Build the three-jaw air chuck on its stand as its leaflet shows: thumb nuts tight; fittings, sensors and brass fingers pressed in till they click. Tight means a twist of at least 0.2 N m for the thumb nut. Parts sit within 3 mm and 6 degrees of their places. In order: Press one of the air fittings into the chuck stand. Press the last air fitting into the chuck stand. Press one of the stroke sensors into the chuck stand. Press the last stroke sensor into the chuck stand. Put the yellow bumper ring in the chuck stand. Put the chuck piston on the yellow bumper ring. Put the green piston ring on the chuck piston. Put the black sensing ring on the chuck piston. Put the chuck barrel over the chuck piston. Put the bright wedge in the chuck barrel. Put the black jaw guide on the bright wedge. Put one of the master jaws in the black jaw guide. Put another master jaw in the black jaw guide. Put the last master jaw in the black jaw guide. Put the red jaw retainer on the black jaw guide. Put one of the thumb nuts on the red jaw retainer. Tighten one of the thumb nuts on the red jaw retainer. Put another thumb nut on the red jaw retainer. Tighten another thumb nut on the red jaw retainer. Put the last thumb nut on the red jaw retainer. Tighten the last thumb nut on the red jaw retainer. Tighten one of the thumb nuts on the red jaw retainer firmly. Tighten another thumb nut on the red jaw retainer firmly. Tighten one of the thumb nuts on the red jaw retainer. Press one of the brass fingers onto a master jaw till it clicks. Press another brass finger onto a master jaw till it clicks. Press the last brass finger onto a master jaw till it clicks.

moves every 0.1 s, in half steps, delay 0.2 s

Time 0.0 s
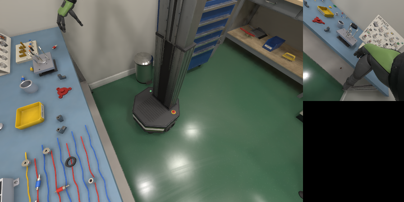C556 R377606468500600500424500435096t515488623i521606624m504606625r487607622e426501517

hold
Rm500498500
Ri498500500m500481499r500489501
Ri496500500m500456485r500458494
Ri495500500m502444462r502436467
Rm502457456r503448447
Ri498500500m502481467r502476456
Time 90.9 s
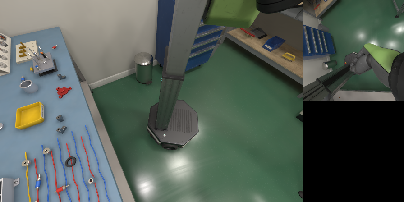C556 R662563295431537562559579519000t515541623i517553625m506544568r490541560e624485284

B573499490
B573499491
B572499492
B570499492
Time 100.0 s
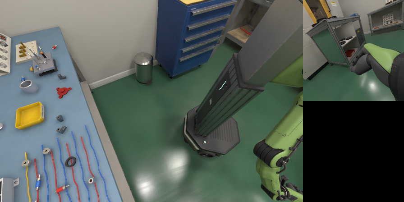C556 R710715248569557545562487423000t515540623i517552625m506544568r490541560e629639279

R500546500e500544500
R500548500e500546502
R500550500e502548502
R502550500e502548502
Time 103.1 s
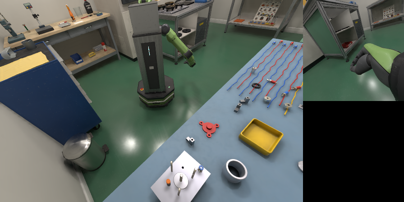C546 R589751665441557558563487577000t515541623i517552625m506544568r490541560e576675580

R501546503e500546500
R502550501e497548501
R500550500e497548501
R499548502e497548501
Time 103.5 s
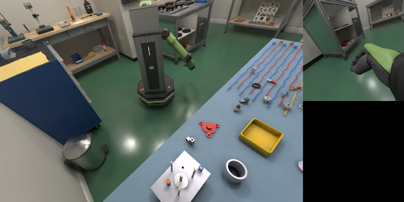C546 R589762665442557558563487576000t515541623i517552625m506544568r490541560e576686580

R501546503e500546500
R502548501e499546502
R500550500e497548501
R500550500e497548501
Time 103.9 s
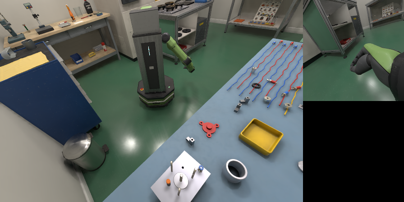C546 R589772665442557558563487576000t515541623i517552625m506544568r490541560e576696580

R502548501e497546501
R501548503e499546502
R501546503e500546500
R499546502e500546500
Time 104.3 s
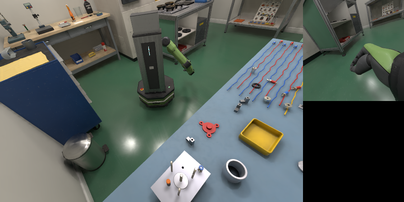C546 R589782665442557558563487576000t515541623i517552625m506544568r490541560e576706580

R500546500e500544500
R500548500e498546499
R500550500e497548501
R500548500t501502499e497548501
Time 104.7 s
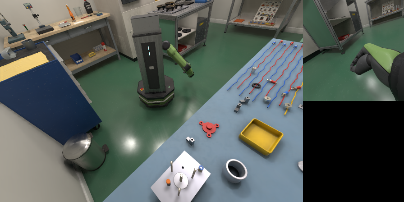C546 R589792665442557558563487577000t515541623i517552625m506544568r490541560e576716580

R502548501e499546502
R502546501i501498499e500546500
R501548503e497548501
R499546502e500546500
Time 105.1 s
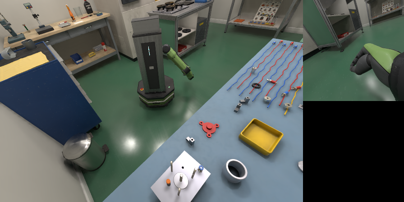C546 R589802665442557558563487577000t515540623i517552625m506544568r490541560e576726580

R500542500e503542499
R500534500t500497501i499502501m500500507r500499506e507536498
R500526500t499499501i499501501e504526500
R500516500t500500501e500516500
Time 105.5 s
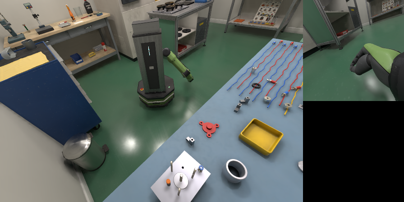C546 R589812665441557558563487577000t515541623i518553625m506544568r490541560e576735580

Ri500499500
Rt500503500i500498499
Rt501503499i501495498r500500499
Rt501509497i502488496m500500497r500500497
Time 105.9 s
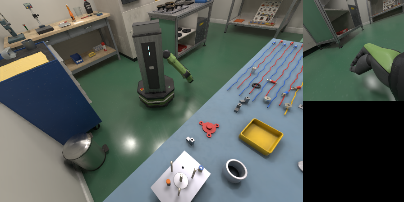C546 R589815665441557557562487577000t515540624i517554626m506544574r490540566e577739580

Rt502512495i503486495
Rt500503499i500496499m500500497r500500497
Rt500501499m500500497r500500497
Ri498498499m500500497
Rm500500497r500501498
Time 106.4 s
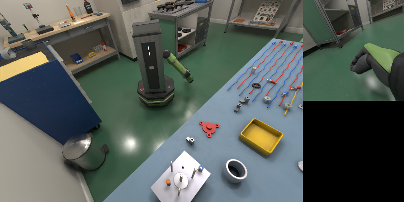C546 R589815665441557557562487577000t515540624i517551625m507544570r490540562e577739580

Ri501498499m500500498
Rr500501499
B500500498
B500500493
Ri500497499 B500500486
B500500479
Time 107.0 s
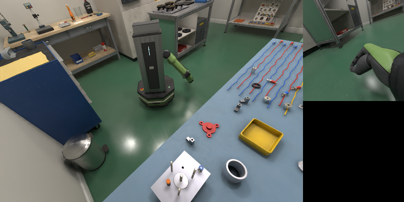C546 R589815665441557557562487577000t515540624i517552625m507544568r490541560e577739579

B500500473
R501502498 B500500467
B500500462
B500500456
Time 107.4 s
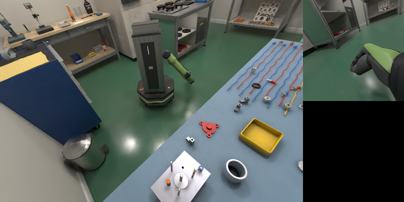C546 R593815659444557560566487574000t515540624i517552625m507544568r490541560e576739574

B500500451
B500500445
B500500440
B500500436
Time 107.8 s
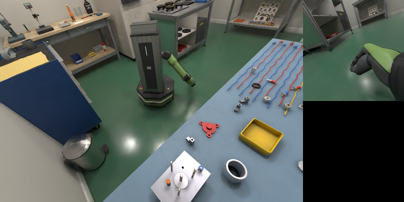C546 R601816644452557567575487565000t515540624i517551625m507544568r490541560e573739562

R501500498 B500500432
B500500428
B500500424
B500500421
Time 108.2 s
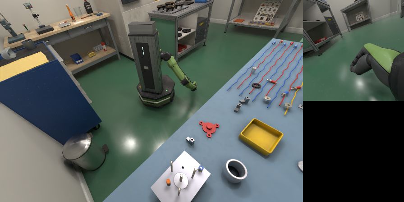C546 R609816616468557576587487547000t515540624i517551625m507544568r490541560e563739540

Rt501503499 B500500419
B500500416
B500500415
B500500413
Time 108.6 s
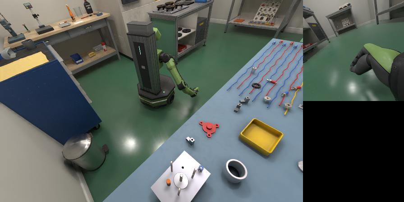C546 R611816585486557581596487525000t515540623i517552625m507544568r490541560e549739521

B500500413
B500500412
B500500413
B500500412
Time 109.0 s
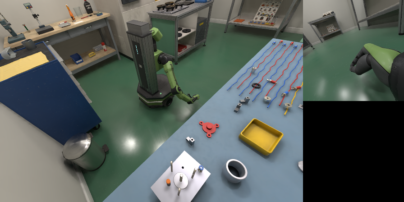C546 R607816555505557582599487503000t515540623i517552625m507544568r490541560e534739509

B500500414
B500500416
B500500419
B500500422
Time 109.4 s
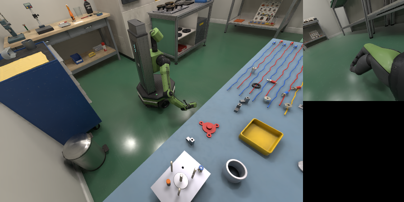C546 R591816520528557578596487475000t515540623i517552625m507544568r490541560e505739495

B500500425
B500500427
B500500431
B500500436
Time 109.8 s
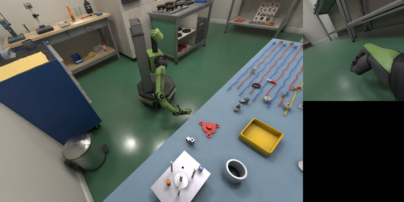C546 R572816496545557569588487454000t515540623i517552625m507544568r490541560e483739492

B500500441
R502500501 B500500446
B500500451
B500500456
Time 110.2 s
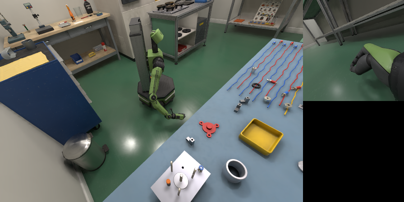C546 R555816482556557561579487440000t515540623i517552625m507544568r490541560e469739492

B500500462
B500500468
B500500474
B500500481
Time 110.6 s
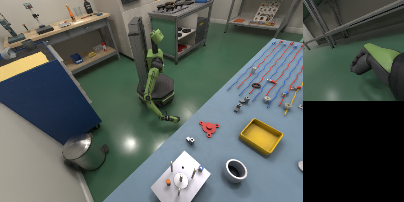C546 R540816472563557553570487430000t515540623i517552625m507544568r490541560e456739494

R502500501 B500500487
R502498501 B500500493
hold
R500500500
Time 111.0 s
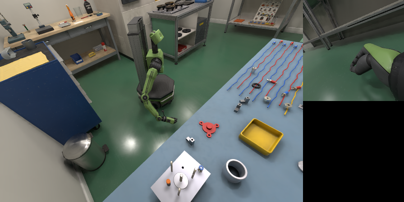C546 R532816469566557549566487426000t515540623i517552625m507544568r490541560e450739496

hold
hold
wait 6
B500500498
B500500493
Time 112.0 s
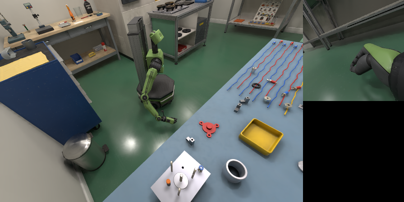C546 R532815469567557549565487425000t515540623i517552625m507544568r490541560e450739496

B500500486
B500500479
B500500472
R498500499 B500500465
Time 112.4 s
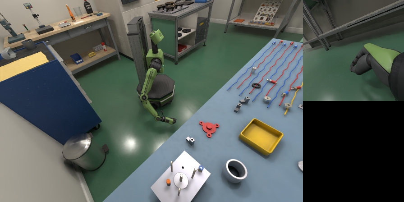C546 R528815467568557546563487423000t515540623i517552625m507544568r490541560e447739497

B500500459
B500500453
B500500447
B500500442
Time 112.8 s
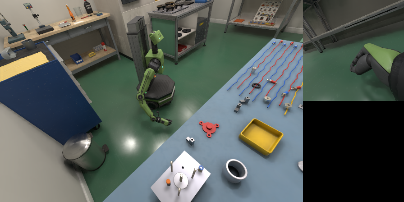C546 R513816462573557538553487416000t515540623i517552625m507544568r490541560e436739501

B500500437
R498500499 B500500432
B500500427
B500500424
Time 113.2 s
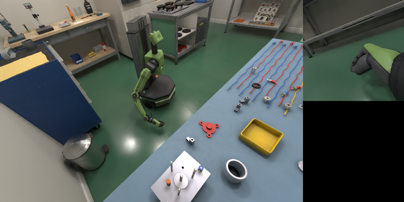C546 R488816458579557524537487408000t515540623i517552625m507544568r490541560e420739510

B500500421
B500500419
B500500416
B500500414
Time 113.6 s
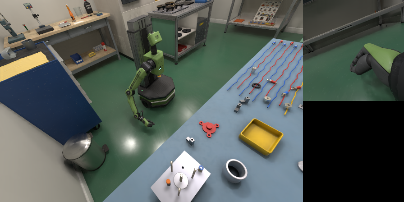C546 R461816458582557508518487402000t515540623i517552625m507544568r490541560e407739521

B500500413
B500500413
B500500414
B500500415
